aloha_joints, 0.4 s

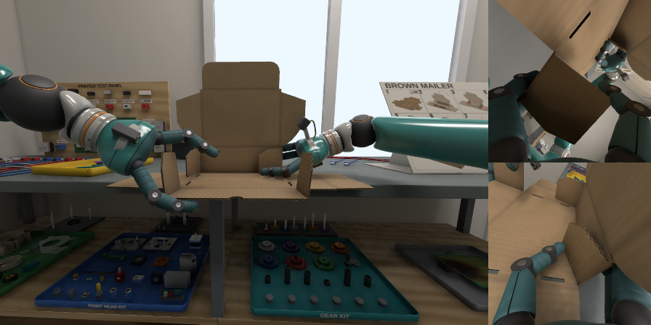R joints 83 49 -38 74 121 -60 2, 634 -34 819, 6 92 -38, 94 7 34, 26, tips 0 -16 144, 12 31 148, -12 23 147. L joints 97 90 -79 124 -41 18 -28, 483 88 830, 23 -86 -47, 62 -24 74, 87, tips 0 53 145, 12 -50 146, -12 -52 147. Torso joints 315. Base. Head 2 8. Camera 179 3 896, 99 3 -14, 3 -100 0
[1.688, 1.563, -1.372, 2.168, -0.710, 0.307, -0.485, 0.69, 0.000, 0.053, 0.145, 0.012, -0.050, 0.146, -0.012, -0.052, 0.147, 1.444, 0.854, -0.657, 1.285, 2.120, -1.047, 0.034, 0.20, 0.000, -0.016, 0.144, 0.012, 0.031, 0.148, -0.012, 0.023, 0.147, 0.315, 0.000, 0.000, 0.000, 0.035, 0.140]

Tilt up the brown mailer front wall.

[1.798, 1.617, -1.365, 2.192, -0.713, 0.367, -0.351, 0.68, 0.000, 0.052, 0.146, 0.012, -0.051, 0.146, -0.012, -0.051, 0.147, 1.439, 0.848, -0.668, 1.274, 2.105, -1.047, 0.022, 0.08, 0.000, -0.017, 0.145, 0.012, 0.023, 0.146, -0.012, 0.018, 0.146, 0.314, 0.000, 0.000, 0.000, 0.034, 0.139]
